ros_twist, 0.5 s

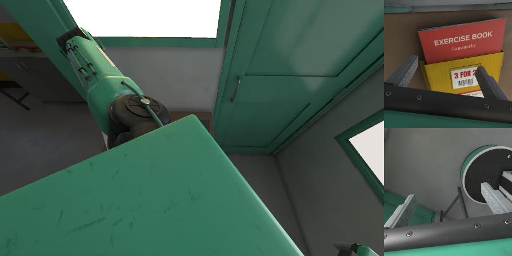R 430 -253 180, 0 0 -100, -98 -17 1, 110. L 82 815 56, 10 -9 -99, 72 -68 13, 99. Base. Head 60 54. Camera 89 66 784, 29 50 -81, 87 -50 0

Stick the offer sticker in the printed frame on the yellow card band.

right_twist: {linear: {x: 0.001, y: 0.000, z: -0.005}, angular: {x: 0.00, y: 0.00, z: 0.00}}
right_gripper: {position: 0.110}
left_twist: {linear: {x: 0.004, y: 0.002, z: -0.013}, angular: {x: -0.01, y: -0.01, z: 0.07}}
left_gripper: {position: 0.099}
cmd_vel: {linear: {x: 0.000, y: 0.000}, angular: {z: 0.000}}
head: {pan: 0.00, tilt: 0.00}
